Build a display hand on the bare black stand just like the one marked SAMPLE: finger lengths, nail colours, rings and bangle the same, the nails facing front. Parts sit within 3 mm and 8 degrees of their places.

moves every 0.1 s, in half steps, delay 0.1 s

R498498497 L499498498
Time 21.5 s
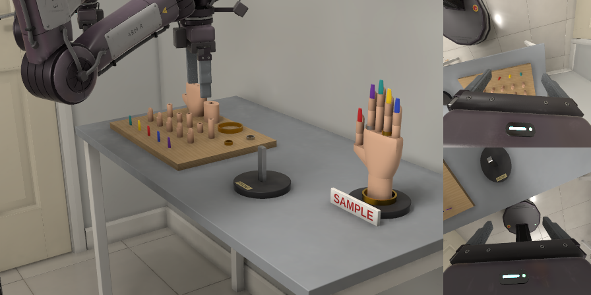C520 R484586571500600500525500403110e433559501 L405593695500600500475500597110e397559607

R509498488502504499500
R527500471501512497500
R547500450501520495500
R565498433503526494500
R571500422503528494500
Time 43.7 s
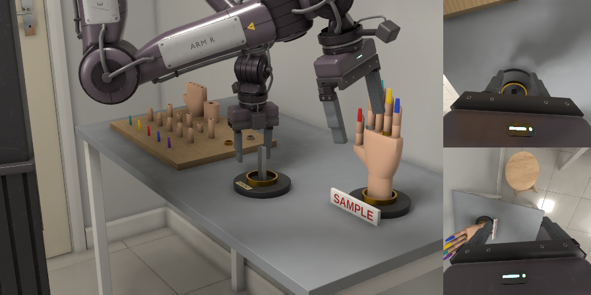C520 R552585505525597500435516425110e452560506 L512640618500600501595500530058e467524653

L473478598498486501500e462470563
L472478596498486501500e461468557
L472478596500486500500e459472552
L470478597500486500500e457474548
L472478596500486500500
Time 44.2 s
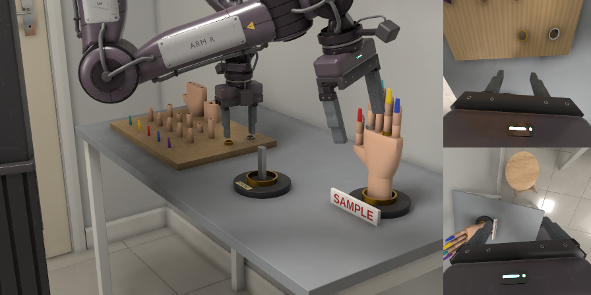C520 R552585505525597500435516425110e452560507 L504634646500600500591500542058e455516671

L473480598500486500500
L472482596500488500500
L472484596500490500500
L473486598500492500500
L473490598
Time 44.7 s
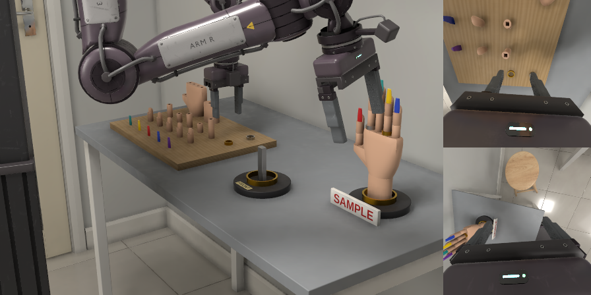C520 R552585505525597500435516425110e452560506 L496629676500600500585500553058e441509683

L473494598e487486509
L473498598
L474500596
L472506592
L474508584
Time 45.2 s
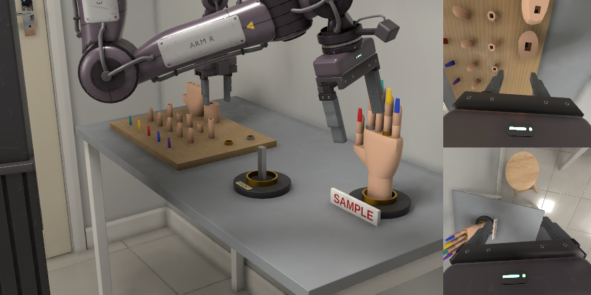C520 R552585506525597499435516425110e452560507 L490629701500600499585500553058e438507684

L481508561
L489506537
L495500516
hold
hold
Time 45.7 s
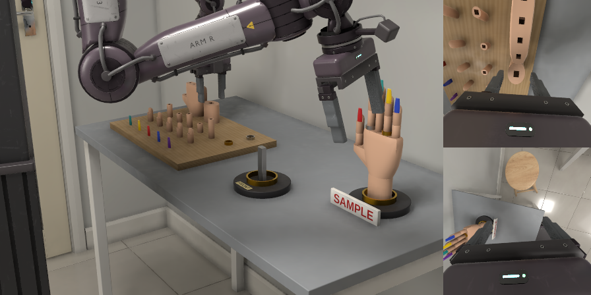C520 R552585506525597499435516425110e452560507 L486631713500600499585500553058e439510682

hold
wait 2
L498498496
L499498494
hold
hold
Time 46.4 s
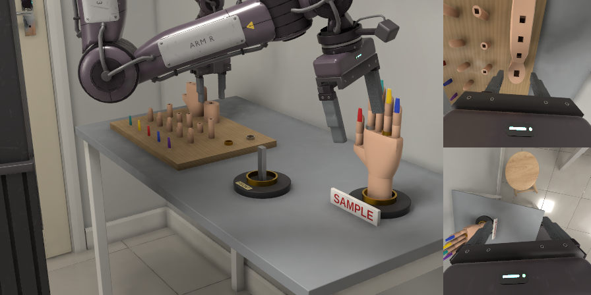C520 R552585506525597499435516425110e452560507 L486631713500600500585500553058e439510683

hold
L496520497
L496538496
L497532495
L499514498
hold
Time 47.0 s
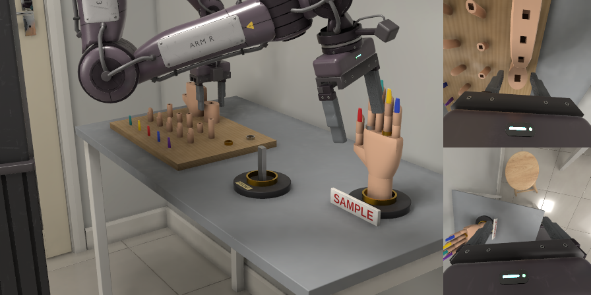C520 R552585506525597499435516425110e452560507 L486637713500600499585500553058e443515679

L496498497
L498498496502500499460
L498498496502500499460
L499496498500500500460
L499496498500500500460
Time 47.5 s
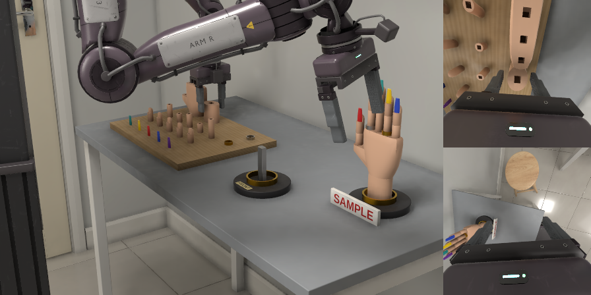C520 R552585506525597499435516425110e452560507 L486638713500600500585500553055e442515679

L498498496500500500460
hold
hold
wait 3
L498476496
L500452491
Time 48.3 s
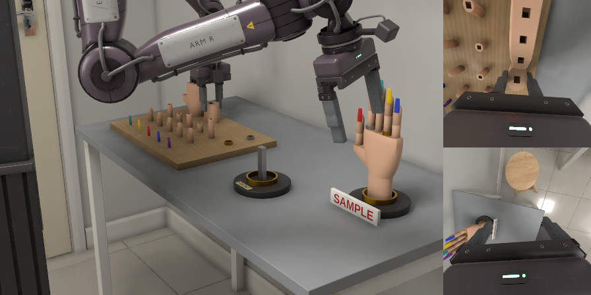C520 R552585506525597499435516425110e452560507 L486636712500600500585500553039e441514680

L506442468
L516446437e480458523
L522458413e491468513
L524468399
L527474396
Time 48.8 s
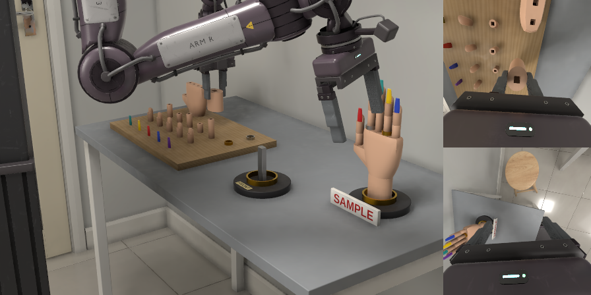C520 R551585506525597499435516425110e452560507 L490625698500600500585500553039e436505686

L527476397
L527478397
L527476396
L525476396e538502486
L527476396e547502481
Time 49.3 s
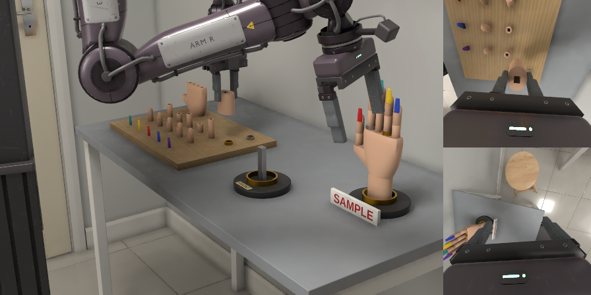C520 R552585506525597499435516425110e452560506 L498618667500600500585500553039e440504684

L527478396
L527480396
L527482396
L525486396
L525490396e563516451
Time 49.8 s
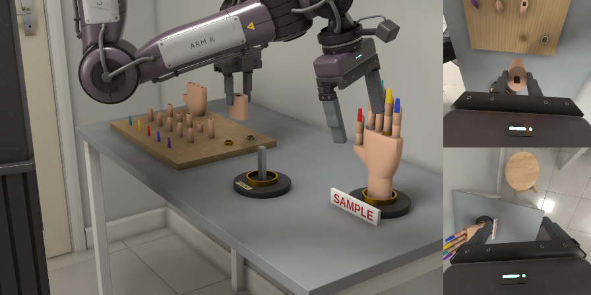C520 R552585505525597499435516425110e452560506 L505613641500600500585500553039e451507678

L527492396e565512446
L527496396
L527500396
L525506401
L522508409
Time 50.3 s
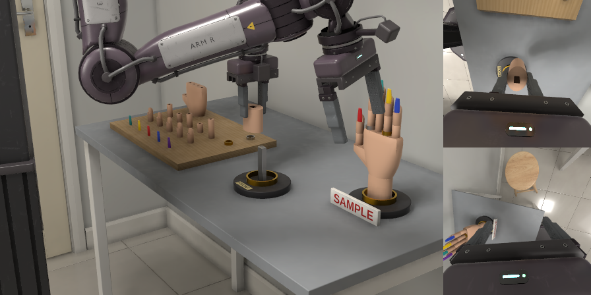C520 R552585505525597499435516425110e452560506 L513613612500600500585500553039e467511664

L516508432
L508506458
L502504481
hold
hold
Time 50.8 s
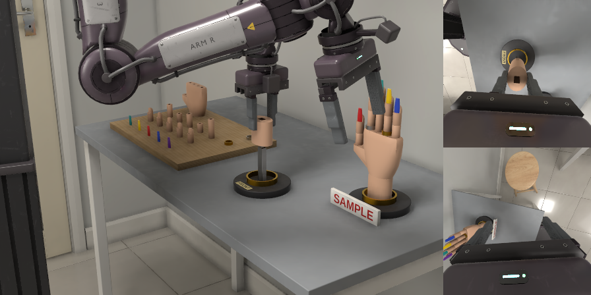C520 R552585505525597500435516425110e452560506 L517615598500600500585500553039e474515651

hold
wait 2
L499498503
hold
L497498504500498500500
hold
